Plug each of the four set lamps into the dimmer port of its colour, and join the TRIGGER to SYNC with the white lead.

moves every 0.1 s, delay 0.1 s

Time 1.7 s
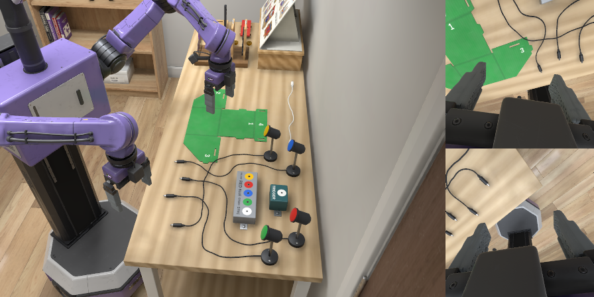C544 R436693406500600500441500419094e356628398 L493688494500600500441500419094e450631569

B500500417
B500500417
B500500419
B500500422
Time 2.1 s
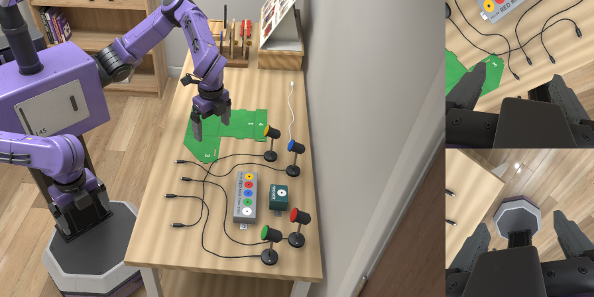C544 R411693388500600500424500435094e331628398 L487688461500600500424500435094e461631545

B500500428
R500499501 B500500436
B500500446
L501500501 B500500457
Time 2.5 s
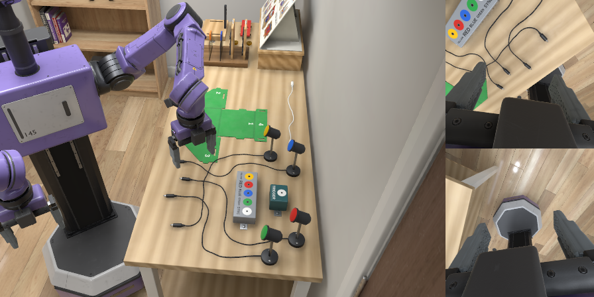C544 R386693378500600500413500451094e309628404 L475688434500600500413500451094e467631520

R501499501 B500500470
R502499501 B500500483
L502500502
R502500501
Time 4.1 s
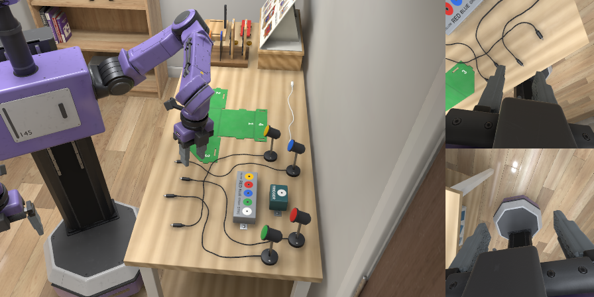C544 R377693376500600500409500458094e300628408 L476691440490600499424492436042e472637522

L520509545503476509500e517560538
L520509545502476509500e513569534
L519509545503476509500
L519510544502476509500
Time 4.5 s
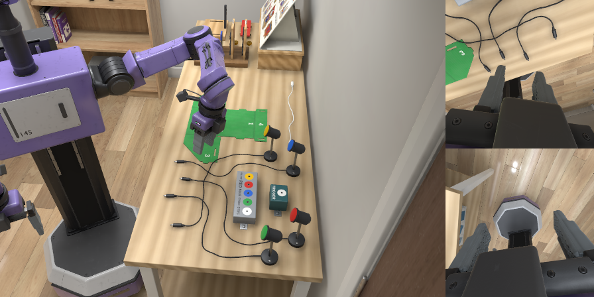C544 R377693376500600500409500458094e300628408 L482694454480598497445486418042e477655535

L520510544503476508500e498571518
L521510544502476508500e492557519
L522509545503475508500e487538525
L522509545502475508500e485525527
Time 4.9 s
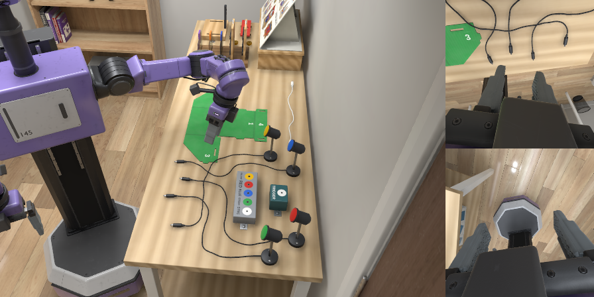C544 R377693376500600500409500458094e300628408 L488697468472596492470484406042e478680542

L522508546503475509500e483513531
L522508545502475509500e483507530
L522508545503475509500e482502530
L522508544502476508500e482501528
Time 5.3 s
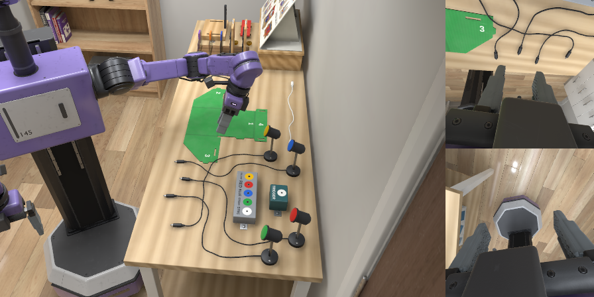C544 R377693376500600500409500458094e300628408 L495700482466593485499483401042e472687551

L522508544502476508500e482497527
L522509543502476508500e483494525
L523510541502476509500e484493522
L523510538501476508500e485494519
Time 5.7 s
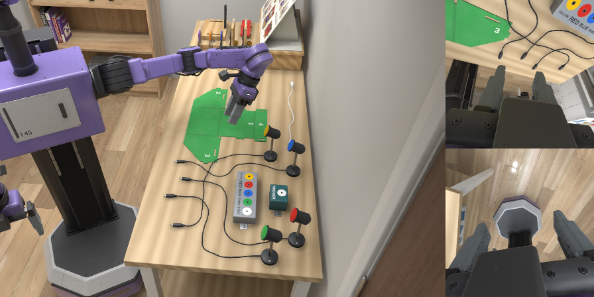C544 R377693376500600500409500458094e300628408 L502702497462590477527487405042e466687560

L524511536500476508500e487494516
L525512533500475508500e489491514
L527513531499475508500e490490512
L528514528499475507500e494492508
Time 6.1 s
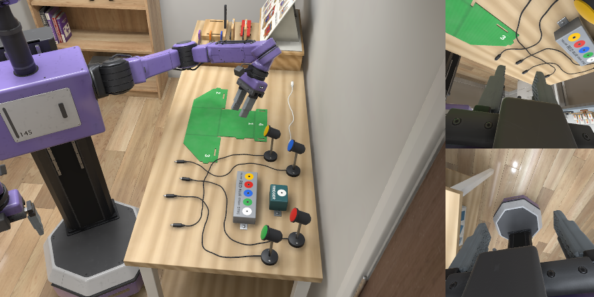C544 R377693376500600500409500458094e300628408 L510706508461586466553491416042e462685565

L529515525498476506500e496500504
L530516522498476506500
L531517519497475506500
L533518516496475506500
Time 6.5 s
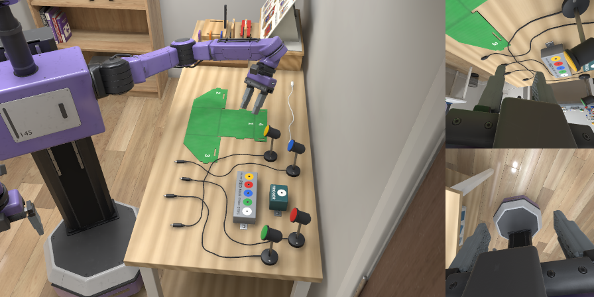C544 R377693376500600500409500458094e300628408 L519711516465582454574494433042e460683567

L534520511496475505500
L536521507495475504500
L537523502495475504500
L539524498494475503500
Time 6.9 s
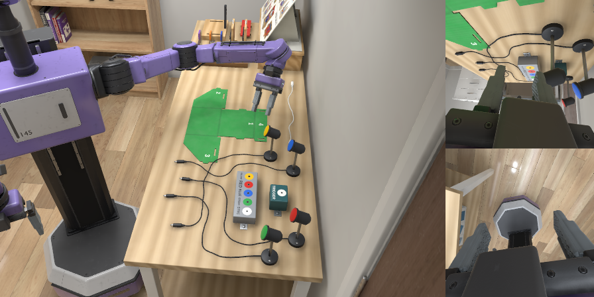C544 R377693376500600500409500458094e300628408 L530717520475577442590497457042e462685566

L540525494493475502500e508511488
L541525492493475501500
L541526491493475501500
L541526491493475501500
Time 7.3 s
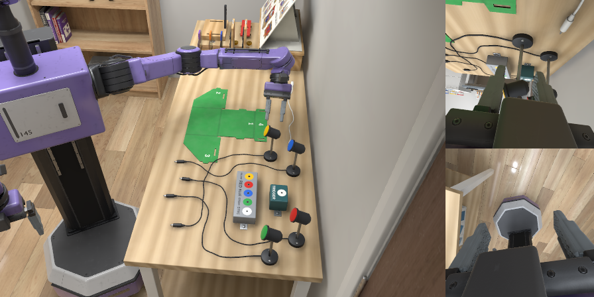C544 R377693376500600500409500458094e300628408 L543725519490572431599498483042e465688562

L541525491493476501500
L539523492493477501500
L532519493494481501500
L523514495496486501500
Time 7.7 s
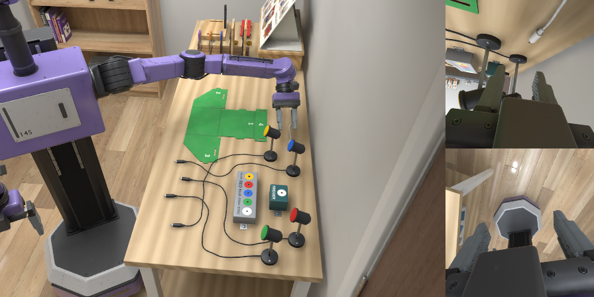C544 R377693376500600500409500458094e300628408 L556734516508566425600499510042e468689557

L513507497498492500500
hold
hold
L500500499
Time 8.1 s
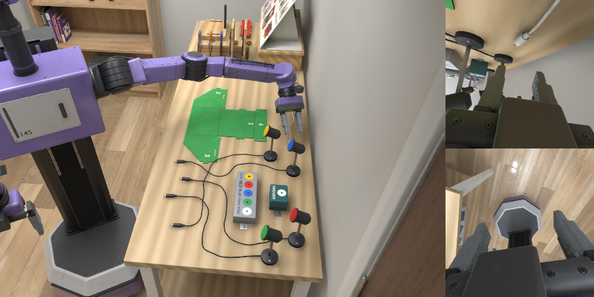C544 R377693376500600500409500458094e300628408 L561736516515564425598500519042e470690554

hold
hold
L499508500500502500495
L497516500500504500500
L497527501500505500500
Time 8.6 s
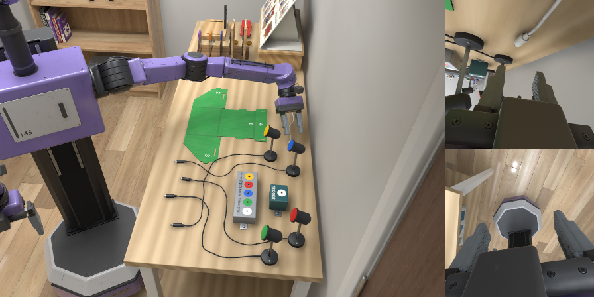C544 R377693376500600500409500458094e300628408 L561738516514564425598500518037e470690554

L497531501500504500500
L499528501
L499519500
L500510500
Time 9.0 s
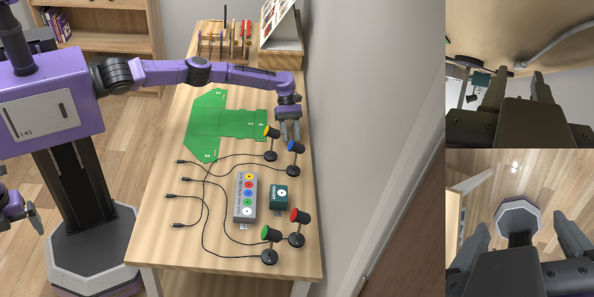C544 R378693376500600500409500458094e300628408 L560747516511564424599500514037e472692549

hold
hold
L500500500500500500463
hold
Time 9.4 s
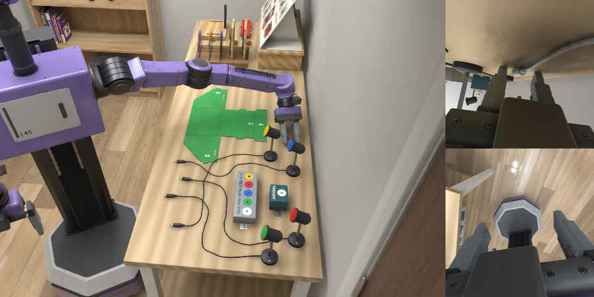C544 R377693376500600500409500458094e300628408 L560749516511564424599500514035e473693547

hold
hold
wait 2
L499492501501501500500
L498483501e496495512
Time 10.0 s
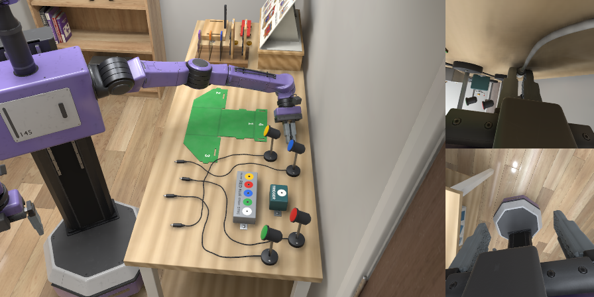C544 R377693376500600500409500458094e300628408 L560749516511564424599500514011e473693547

L497465502502502500500e494488519
L496451503503503500500e493485520
L495437504504504500500e494482518
L494431503504504500500
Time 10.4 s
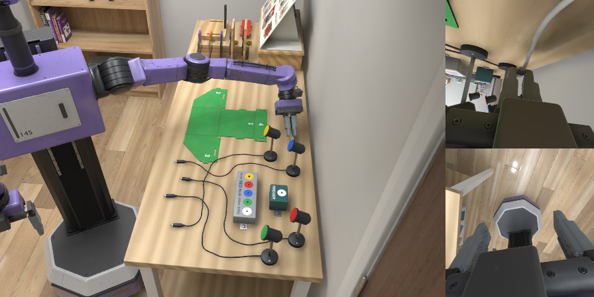C544 R377693376500600500409500458094e300628408 L559738517509566426599500512011e471690551

L494429503504504500500
L494428504504504500500
L492429504504505500500
L488429504505506500500
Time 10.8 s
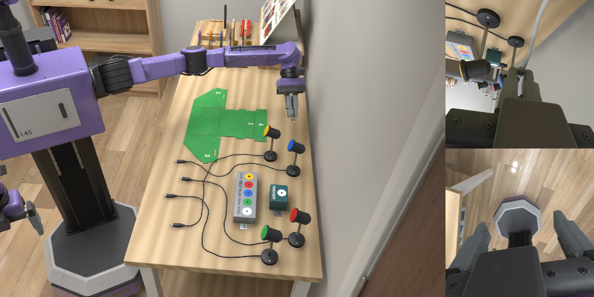C544 R377693376500600500409500458094e300628408 L557715518506570429600499508011e470684555

L481432504506507500500
L473435504507509500500
L463441504508511499500
L453447504509513499500e490491516
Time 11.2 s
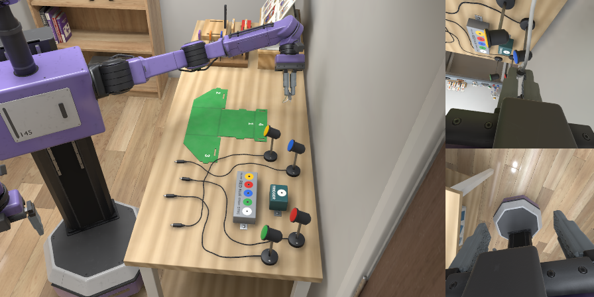C544 R377693376500600500409500458094e300628408 L551693519501575433600499500011e471679555

L444457505509515498500e481489527
Re500498500 L436466505510516498500e472483536
L430476504510517498500e463477541
L427485503510517499500e456473542
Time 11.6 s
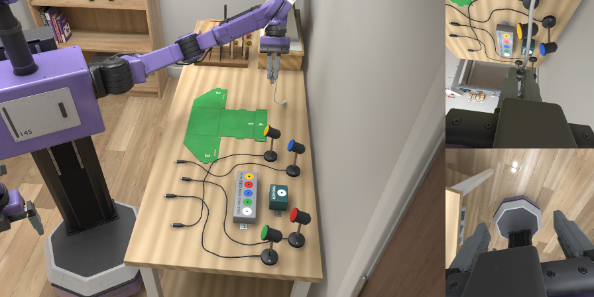C544 R378693376500600500409500458094e300627408 L534680521494582442599497484011e466676562

L425492501509517499500e450468540
L425496500509518499500e447465535
L425499497510518498500e448468529
L426501493510519497500e455476522
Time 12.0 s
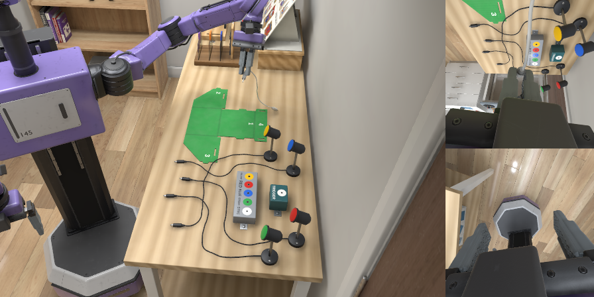C544 R377693376500600500409500458094e301628408 L510677521487588454594497466011e451667575

L429504485510519497500e466486515
L433506477511520496500e477491509
L441509466511520496500e493494502
L450512457511519494500e508495495
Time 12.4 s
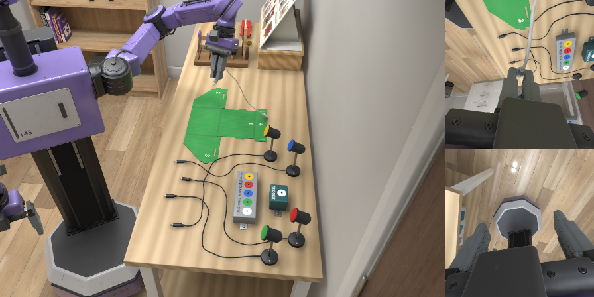C544 R377693376500600500409500458094e300628408 L488678516483594469585498447011e438661581

L462515447510518493500e527498486
L474518441509517492500e541498477
L487521438508518491500e554502466
L499524438508518489500e559505458
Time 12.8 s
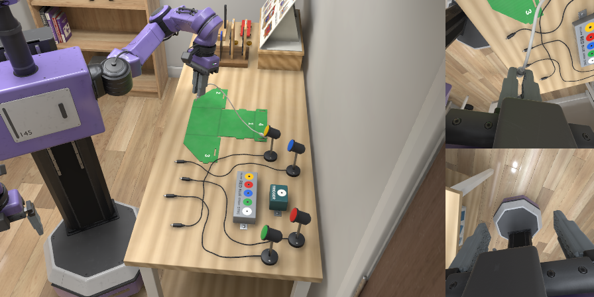C544 R377693376500600500409500458094e300628408 L476682499486598484572499431011e444659578

L512527443508518487500e558511453
L522529449507518485500e552518452
L533530456506518484500e543523456
L541531462506518483500
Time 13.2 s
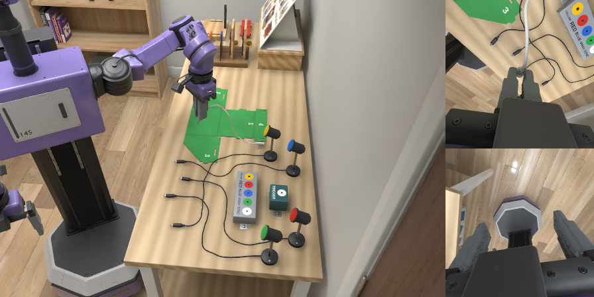C544 R377693376500600500409500458094e300628408 L480691481498600496556498418011e463661564

L548531467506517482500
L552532470506517481500
L554532472505517481500
L554531473505517481500
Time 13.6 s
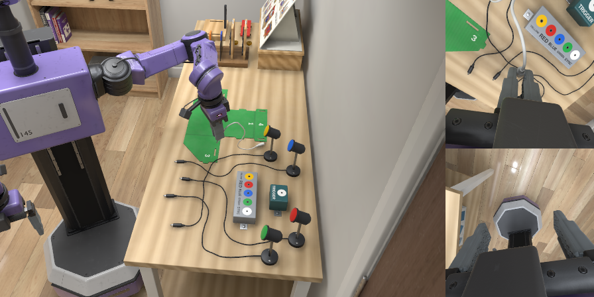C544 R377693376500600500409500458094e300628408 L495701471517599502539495408011e473668551

L555531473505517481500
L555531473505517480500
L555531472505517480500
L555531472505517480500
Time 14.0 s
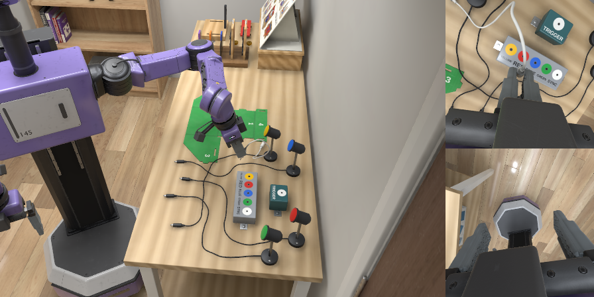C544 R377693376500600500409500458094e300628408 L512711462537593503520495402011e477672543

L554530472506517481500
L554530472506517481500
L551530475505516483500
L546530478504514485500
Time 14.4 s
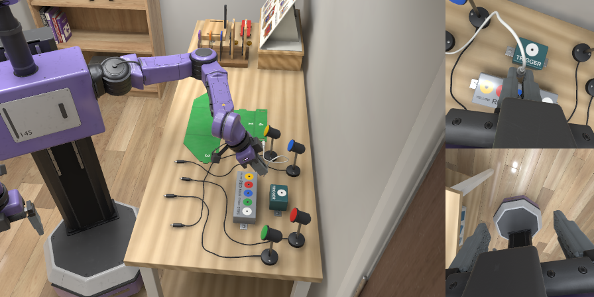C544 R377693376500600500409500458094e300628408 L530721453555583500501499400011e480676536

L535527486503509490500
L524521492
L513513497
L506506499500501499500
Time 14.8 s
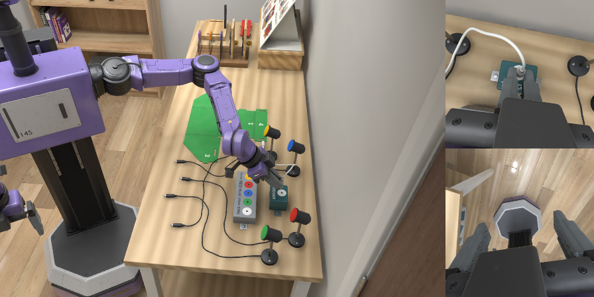C544 R377693376500600500409500458094e300628408 L541729449564577497492503400011e481680530

hold
hold
hold
hold
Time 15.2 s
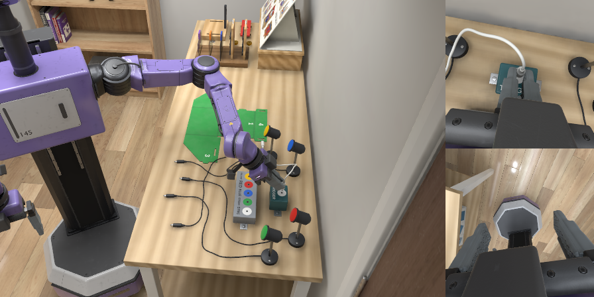C544 R377693376500600500409500458094e300628408 L542730448564577496491503400011e481680530

hold
hold
hold
L500502501
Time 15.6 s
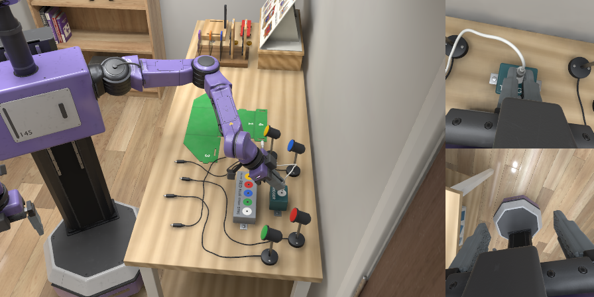C544 R377693376500600500409500458094e300628408 L542730448564577496491503400011e481680530

L499505501
L499507501
L499507500
L500506500
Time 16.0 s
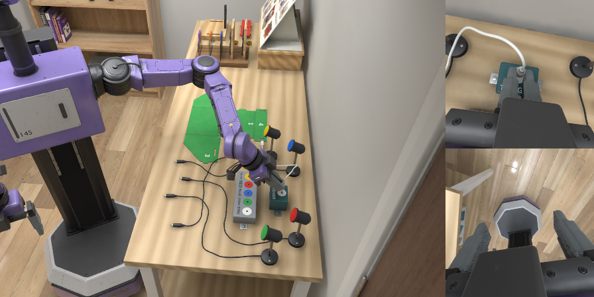C544 R377693376500600500409500458094e300628408 L542732449564577496491503400011e481680530

L500507500
L500508500
L500509500
L500510500
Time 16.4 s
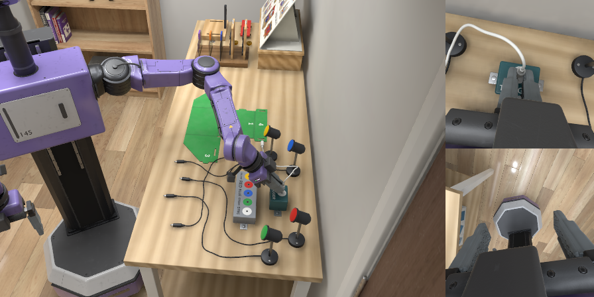C544 R377693376500600500409500458094e300628408 L542734449564577496491503400011e481680530

L500511500500500501500
L500511500
L500512500
L500514500
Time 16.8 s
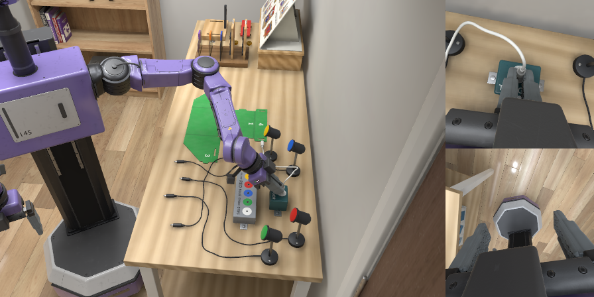C544 R377693376500600500409500458094e300628408 L542736449565576496491502400011e481681530

L500512500501500502500
L500512500
hold
L500508500
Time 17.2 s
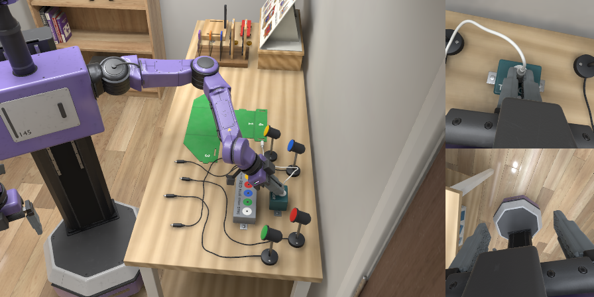C544 R377692376500600500409500458094e300628408 L542736449565576496492502400011e481681529

L500504500501501502500
L500501500
L500499500
hold
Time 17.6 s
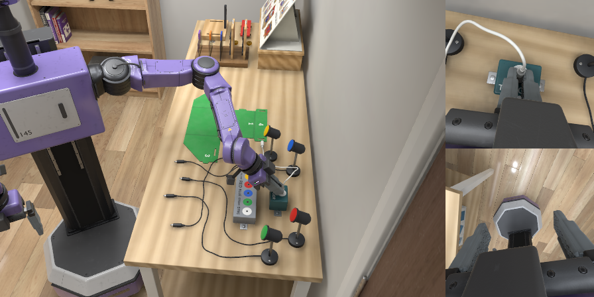C544 R377693376500600500409500458094e300628408 L542736449565576496491502400011e481681530

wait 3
L500498500
hold
hold
L499498500500500500511
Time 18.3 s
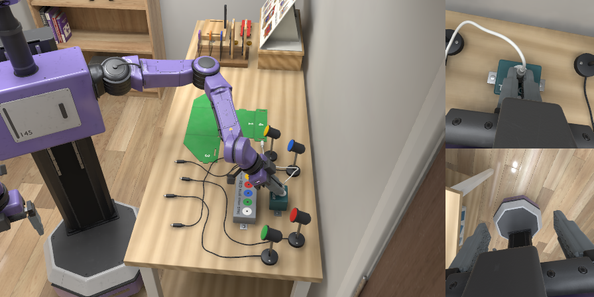C544 R378693376500600500409500458094e300628408 L542736449564577496491503400011e481681530

hold
hold
L500500500
L497499500
L491496500
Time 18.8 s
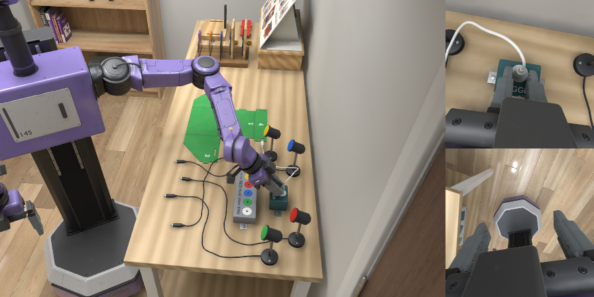C544 R377693376500600500409500458094e300628408 L541736449564577496491503400022e481681530

L480491504499503501500
L468486510498507503500
L462483519498513504511
L464484527499518504500
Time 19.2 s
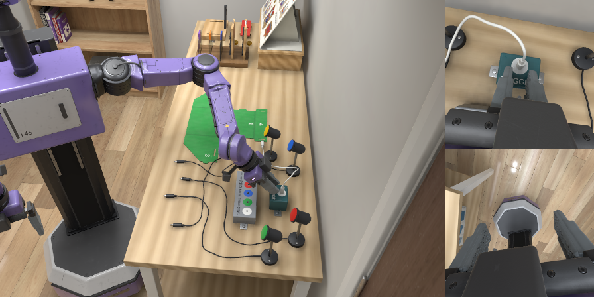C544 R377693376500600500409500458094e300628408 L537733449563577494488502401022e480679533

L469486533501522503500e477468553
L473488536502524503500
L475489538502524503500
L476489538502524503500
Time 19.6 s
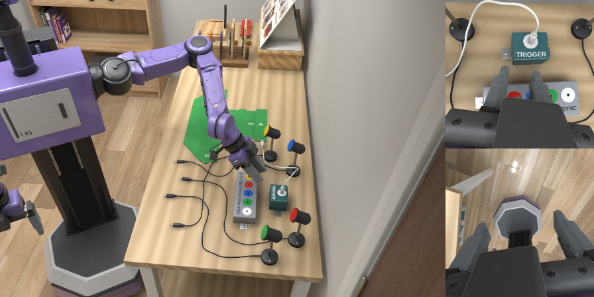C544 R377693376500600500409500458094e300628408 L526729459557579480467501406033e474670549

L478491539501524503500
L480492540501524503500
L483494542502524503500
L486496544502524503500
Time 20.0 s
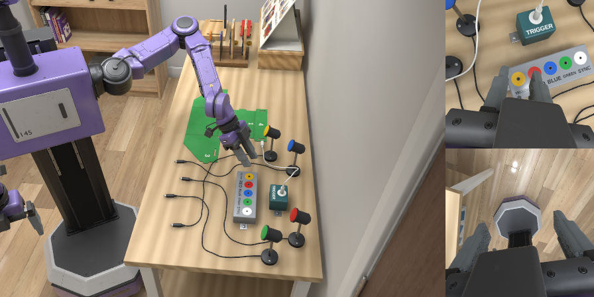C544 R377693376500600500409500458094e300628408 L518726471548582468443501418033e462661564

L490499545502524503500
L493502546502525503500
L497504548503524502500
L501507550503524502500
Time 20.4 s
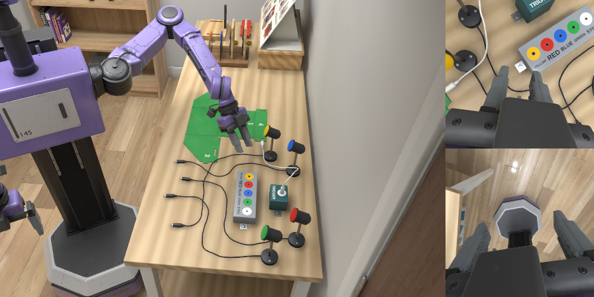C544 R377693376500600500409500458094e300628408 L514725485535584459423501436033e448658575

L504509550503524502500
L506511550503525502500
L512514547503525502500
L520517544503525501500
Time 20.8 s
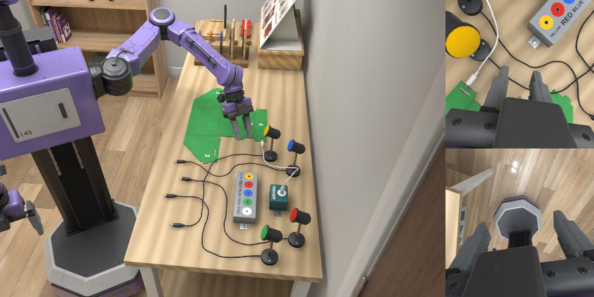C544 R377693376500600500409500458094e300628408 L515727501522586454409500458033e440663580

L531521534503522501500
L541523520503518501500
L543522507503513500500
L536517500502509500500
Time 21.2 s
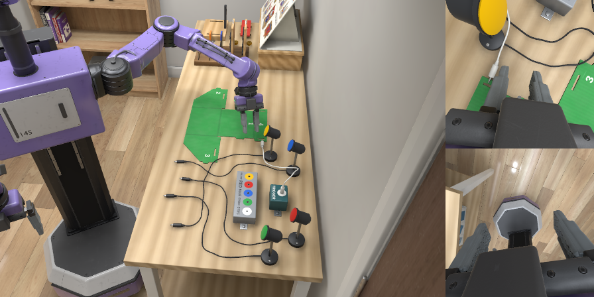C544 R377693376500600500409500458094e300628408 L523733514508587452402500483033e446670579

L524511498
L512505499501502499500
hold
L501500500
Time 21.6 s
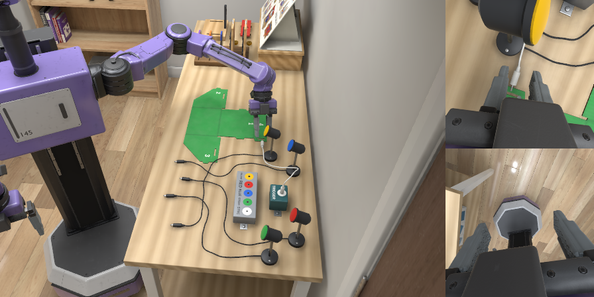C544 R378693376500600500409500458094e300628408 L533738514504588453400499491033e455673573

hold
hold
hold
L500507500
L500515500
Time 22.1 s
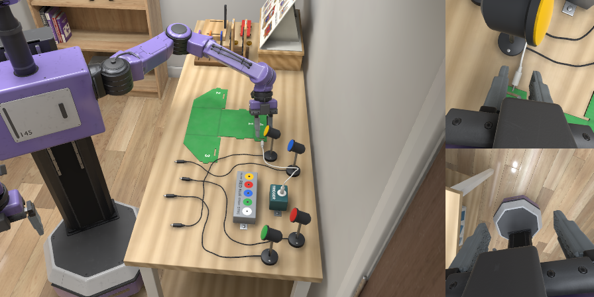C544 R377693376500600500409500458094e300628408 L533738514505588453400500491033e455673572

L500524500
L500528500
L500525500
L500519500
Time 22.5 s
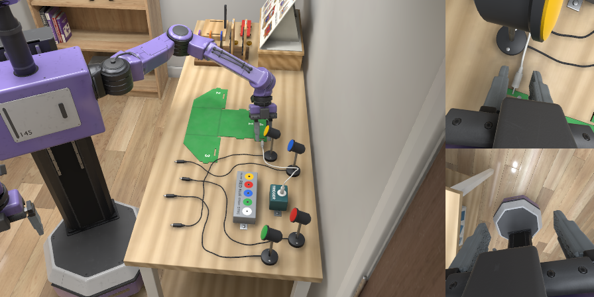C544 R377693376500600500409500458094e300628408 L533744513504588453400500491033e456674572

L499511500
hold
hold
L500500500500499500467
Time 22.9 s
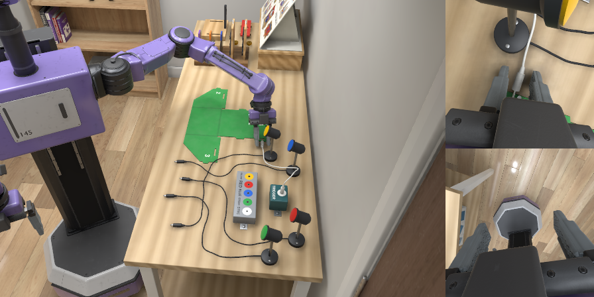C544 R377693376500600500409500458094e300628408 L533749513505588453400500491033e457675571

hold
hold
hold
hold
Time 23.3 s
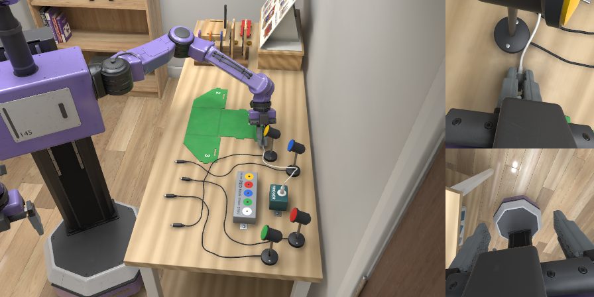C544 R377693376500600500409500458094e300628408 L533749514505588453401500490011e457675571

hold
L497494500
L493489499500498500500
L482481497500495500500
L470478495500490500500
L457481493500485500500
